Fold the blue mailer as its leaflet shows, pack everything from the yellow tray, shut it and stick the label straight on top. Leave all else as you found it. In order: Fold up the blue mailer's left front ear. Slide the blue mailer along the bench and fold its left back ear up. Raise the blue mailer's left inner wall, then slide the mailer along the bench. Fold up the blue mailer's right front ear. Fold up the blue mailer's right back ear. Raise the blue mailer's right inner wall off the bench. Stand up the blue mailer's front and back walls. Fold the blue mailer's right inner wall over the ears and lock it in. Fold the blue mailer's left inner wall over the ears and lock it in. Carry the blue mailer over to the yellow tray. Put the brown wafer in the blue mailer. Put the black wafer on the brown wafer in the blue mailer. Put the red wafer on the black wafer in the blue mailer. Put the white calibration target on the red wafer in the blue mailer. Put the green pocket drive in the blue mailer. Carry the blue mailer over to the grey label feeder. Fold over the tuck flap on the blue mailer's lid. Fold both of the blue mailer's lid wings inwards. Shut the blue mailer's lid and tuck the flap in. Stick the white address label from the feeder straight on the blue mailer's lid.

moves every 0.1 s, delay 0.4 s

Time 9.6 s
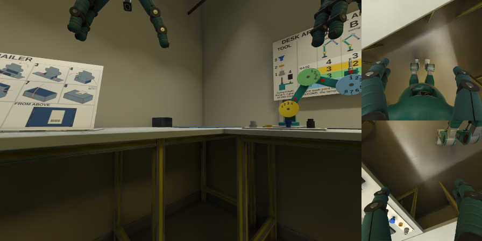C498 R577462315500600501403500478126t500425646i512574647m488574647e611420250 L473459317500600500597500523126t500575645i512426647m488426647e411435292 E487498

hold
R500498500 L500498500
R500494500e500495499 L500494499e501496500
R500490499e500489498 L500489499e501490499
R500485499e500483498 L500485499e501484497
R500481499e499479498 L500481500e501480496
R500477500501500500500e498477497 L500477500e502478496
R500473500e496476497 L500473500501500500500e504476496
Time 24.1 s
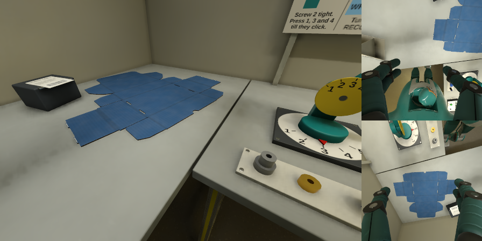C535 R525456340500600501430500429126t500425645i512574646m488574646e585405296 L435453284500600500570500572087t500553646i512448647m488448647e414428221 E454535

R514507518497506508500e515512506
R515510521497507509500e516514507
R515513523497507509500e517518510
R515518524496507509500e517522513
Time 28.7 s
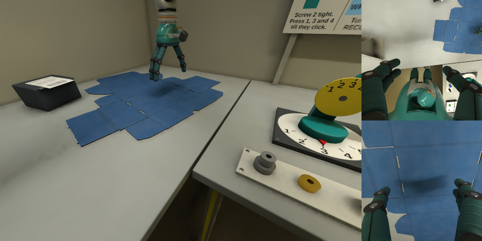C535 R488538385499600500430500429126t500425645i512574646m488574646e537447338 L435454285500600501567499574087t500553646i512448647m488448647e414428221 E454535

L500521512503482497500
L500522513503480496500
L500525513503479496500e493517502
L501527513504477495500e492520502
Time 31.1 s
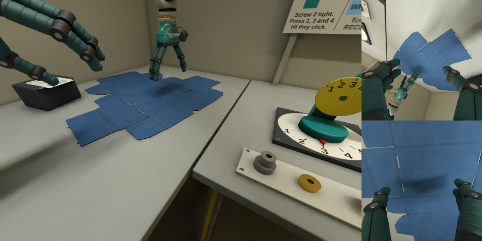C535 R488538385499600500430500429126t500425645i512574646m488574646e537447338 L454519313537580548408538507087t500553646i512448647m488448647e401479217 E454535

L514508498496486482500e501514493
L512507498496488484500e501513493
L511505498496489486500e502512494
L509504498496491487500e501512495
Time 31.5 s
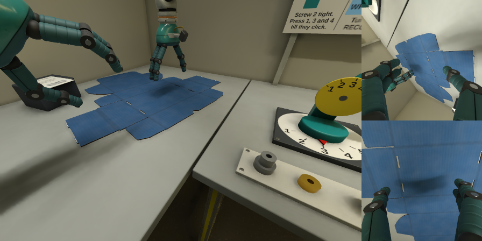C535 R488538385499600500430500429126t500425645i512574646m488574646e537447338 L461524313545570556426564480087t500553646i512448647m488448647e401489214 E454535

L508502498497493489500e501510495
R500500500500500499500 L507502498498494491500e501508496
L505500499499496493500e501504497
L503502499499497495500
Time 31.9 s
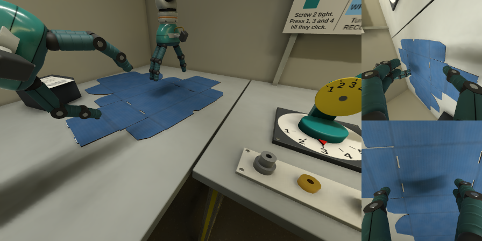C535 R488538385499600500430500429126t500425645i512574646m488574646e537447338 L466526312550563560448577463087t500553646i512448647m488448647e402495211 E454535

R500501500 L501501500499498497500
hold
hold
hold
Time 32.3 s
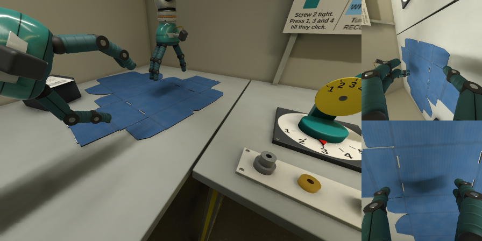C535 R488538385500600500430500429126t500425645i512574646m488574646e537447338 L469527311553558562461582457087t500553646i512448647m488448647e402498209 E454535

hold
hold
L499501500
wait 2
R501517500e501514504
R501534500500499500500e501527506
R501536500e500528505
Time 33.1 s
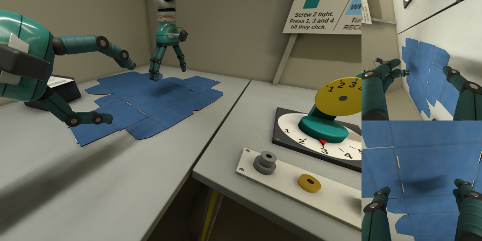C535 R488538385500600500430500429126t500425645i512574646m488574646e537447338 L469527311553557562463582456087t500553646i512448647m488448647e403499209 E454535

R500526500
R500518500
R500512500
R500509500
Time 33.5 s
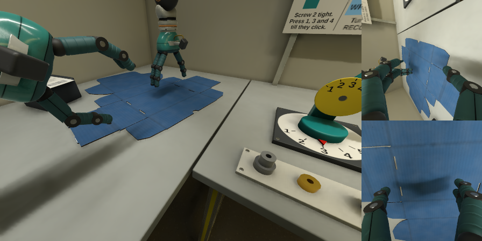C535 R489546385501600500430500428126t500425645i512574646m488574646e537453340 L469527311553557562463582456087t500553646i512448647m488448647e403499209 E454535

R500507500
hold
hold
hold
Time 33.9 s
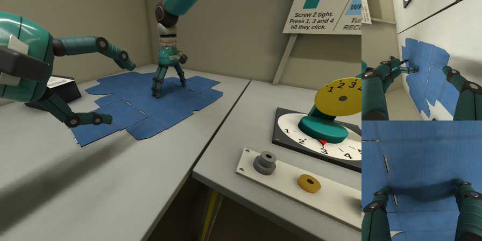C535 R489554385500600500430500428126t500425645i512574646m488574646e536460340 L469527311553557562463582456087t500553646i512448647m488448647e403499209 E454535

Rt500501501
Rt500502501m500500501
Ri500500501
R501507499
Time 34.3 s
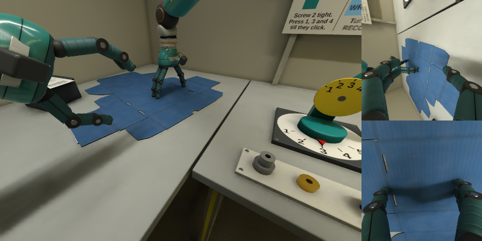C535 R488555385500600500430500428126t500424645i512574646m488574646e536460340 L469527311553557562463582456087t500553646i512448647m488448647e403499209 E454535

R503507497
R506507495m500499500
R510507491t500502501
R514507488i500499500
R516506487
R515506488t500503501i500497501
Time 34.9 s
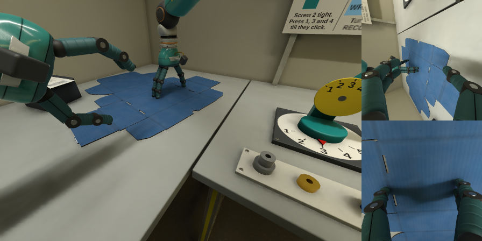C535 R489554385499600500430500428126t500424645i512574647m488574647e537460340 L469527311553557562463582456087t500553646i512448647m488448647e403499209 E454535

R513506490t500504501i500496501m500497501
R511506492
Ri500496501
Rt500504502i500496502m500496502
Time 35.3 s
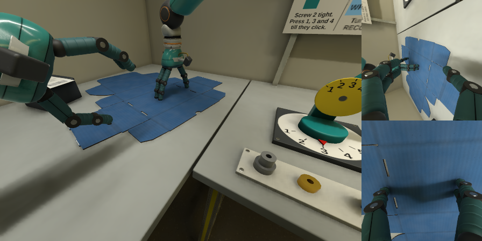C535 R492555382499600501430500428126t500424645i512576646m488576646e541456341 L469527311553557562463582456087t500553646i512448647m488448647e403499209 E454535

R504506498i500496502
hold
R504507498i500495502 L501502502
R504510498m500496502 L503513507
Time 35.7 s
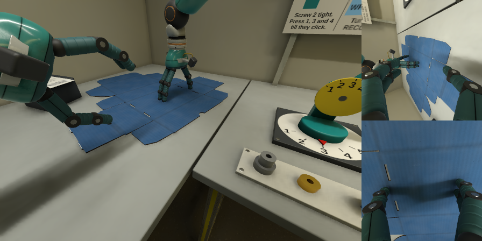C535 R495555379499600501430500428126t500424645i512575646m488575646e544454341 L469527311553557562463582456087t500553646i512448647m488448647e403499209 E454535

R504512498t500504502m500495501 L505526513500499501500
R504513498i500495502 L506532516
L505530516500499500500
Rt500505502i500495502 L504525512
R505513498499500498500m500496502 L502518506
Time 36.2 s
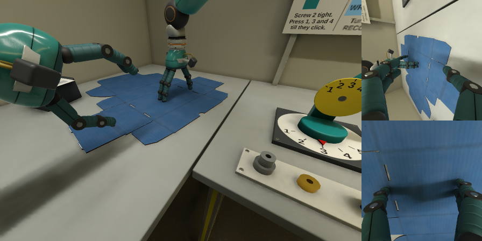C535 R495555379499600501430500428126t500424645i512575646m488575647e544454341 L470531313553557563463582456087t500553646i512448647m488448647e404500210 E454535

Rt500506502 L501513503
L500510502
Ri500494502m500495502 L500506502
Rt500506503
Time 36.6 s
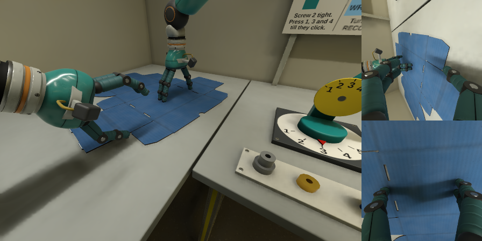C535 R495555379499600501430500428126t500424645i512575646m488574646e544455341 L472543319552557563463582456087t500553646i512448647m488448647e409507214 E454535

Lt500505500
Rt500507503 Lt500506500
Lt500507500
Rm500495503 Lt500508500
